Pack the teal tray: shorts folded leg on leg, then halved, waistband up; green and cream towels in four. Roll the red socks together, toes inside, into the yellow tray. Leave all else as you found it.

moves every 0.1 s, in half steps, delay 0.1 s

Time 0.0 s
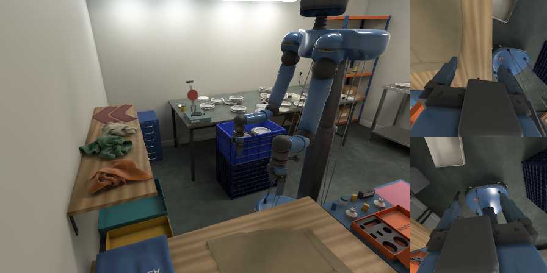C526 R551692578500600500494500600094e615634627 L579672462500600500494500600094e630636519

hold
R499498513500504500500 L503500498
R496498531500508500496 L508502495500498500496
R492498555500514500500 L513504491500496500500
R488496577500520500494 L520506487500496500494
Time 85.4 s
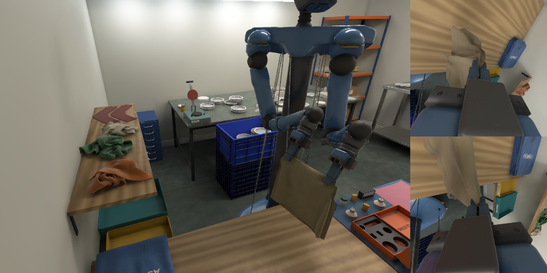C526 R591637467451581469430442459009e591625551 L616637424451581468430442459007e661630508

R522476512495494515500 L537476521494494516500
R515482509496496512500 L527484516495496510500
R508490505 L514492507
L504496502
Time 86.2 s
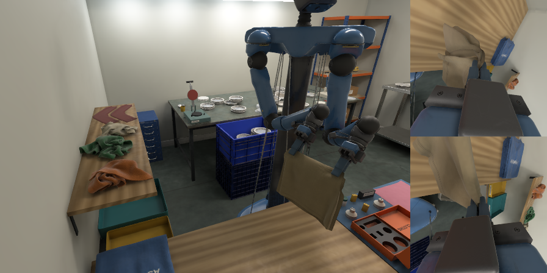C526 R595632470444575464438433459009e595625554 L623632429445575463437433459007e666633516

hold
hold
R499502503 L500502500
R498512501e499514503 L500514500e501514502
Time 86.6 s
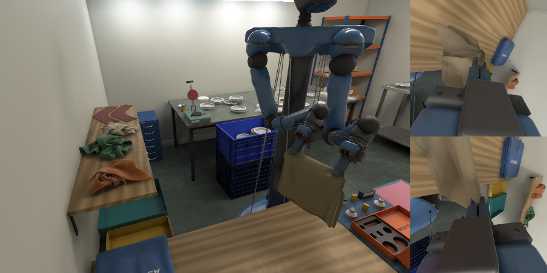C526 R595632470444575463438433459009e595625554 L623632429445575463437433459007e666633516

R500526500e500530500 L498528501e501530502
R500540500e498540501 L500540500499498503500e501540502
R500550500e498544504 L500548500e502542506
R501548502e498544504 L501548502e500542504
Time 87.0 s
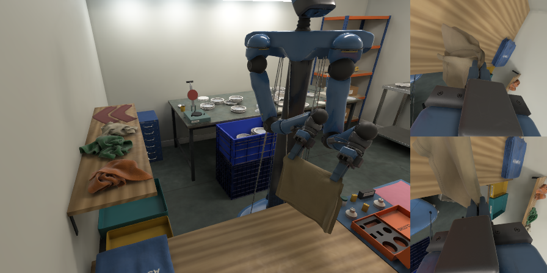C526 R595640470444575463438433459009e595631554 L623640429444574463438433459007e666638517

R501542502e499542503 L501542502500500500500e500542500
R501538502e498542501 L501538502e499540498
R499540503e498542501 L501538502e499540498
R498538501e498542501 L500538500e500540500
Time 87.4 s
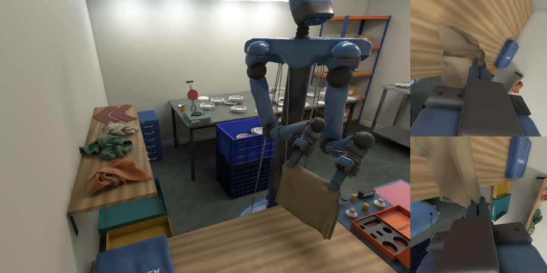C526 R595650470444575463438433459009e594640555 L623650429444574463438433459007e666648518

R500536500e500540500 L500536500e499540498
R500538500e500540500 L500538500e500540500
R501536502e500540500 L501534502e499540498
R501524502e502536496 L499524503e498536494
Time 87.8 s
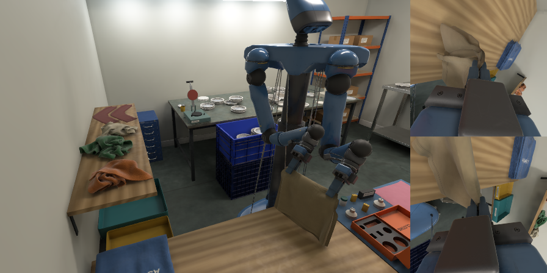C526 R595659470444575464438433459009e594649555 L623659429444574463438433459007e666657517

hold
L500500500
hold
hold
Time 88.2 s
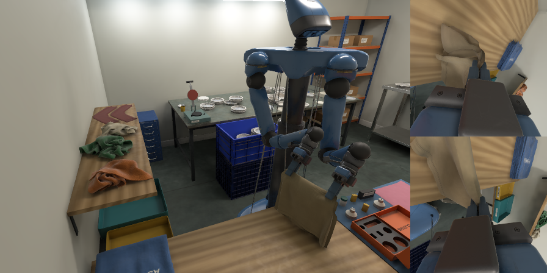C526 R595661470444575464438433459009e595654554 L623661429444574463438433459007e666661517

hold
hold
hold
hold
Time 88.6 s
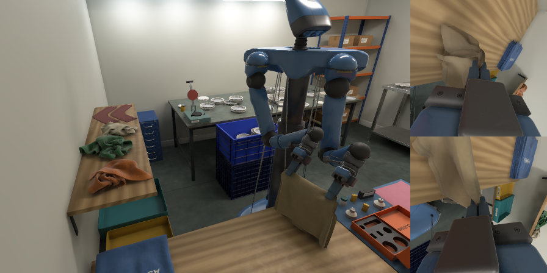C526 R595661470444575464438433459009e595654554 L623661429444574463438433459007e666661517

hold
hold
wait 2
B500498498
B500490492
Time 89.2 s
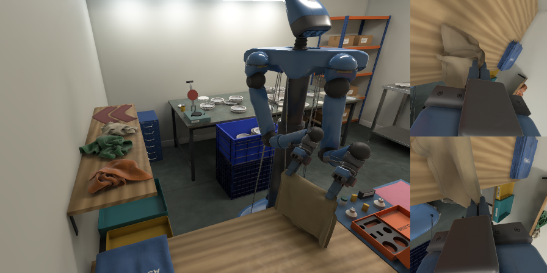C526 R595661470444575464438433459009e595654554 L623661429444574463438433459007e666661517

B499478484
B499465476
B498455468
B498448462
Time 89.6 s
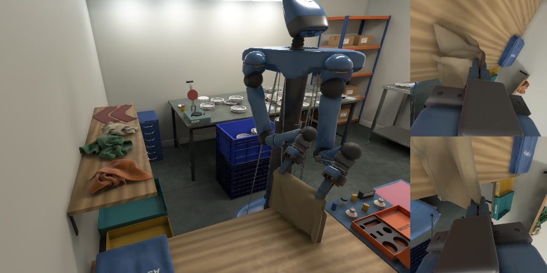C526 R584661475442574466436433462009e586654560 L610662433442574466437433461007e655661520

B497444459
B497442458
B496443458
B497448461
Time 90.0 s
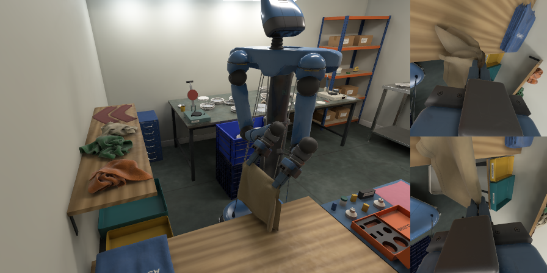C526 R548661496439575474431434470009e562654579 L568661451439575473432433470007e626661530

B497454465
B498461471
B499471478
B500484487
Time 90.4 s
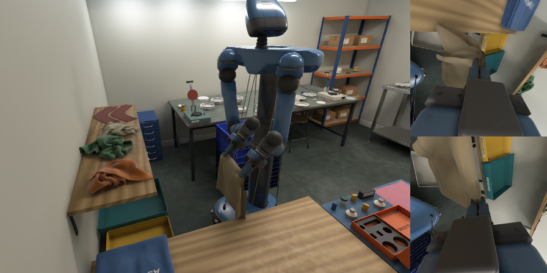C526 R521661518437575480429434478009e544654598 L536661470437575479429433477007e602661543

B500495495
hold
B500500500
B500498499
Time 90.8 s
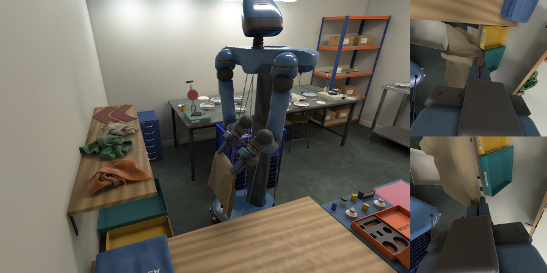C526 R516661522436575482428433479009e541654602 L530661474436574481429433479007e598661546

B500495497
B500494496
B500494496
B500494496
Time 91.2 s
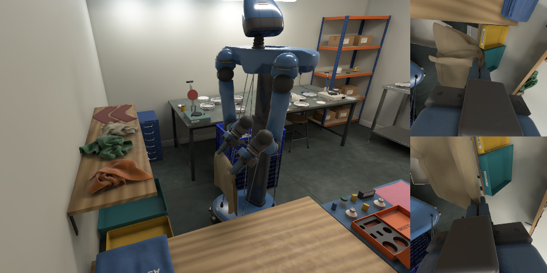C526 R515661523436575482428433480009e540654604 L528661476436574482429433479007e596661546

B500493496
B500493495
B500492494
B500492493
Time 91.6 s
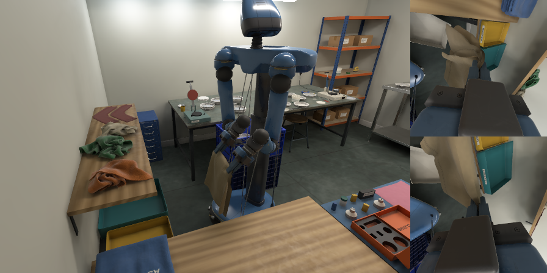C526 R512661526435575483428433481009e537654606 L525661478435574483428433480007e593661548

B500491493
B500490493
B500490493
B499490493
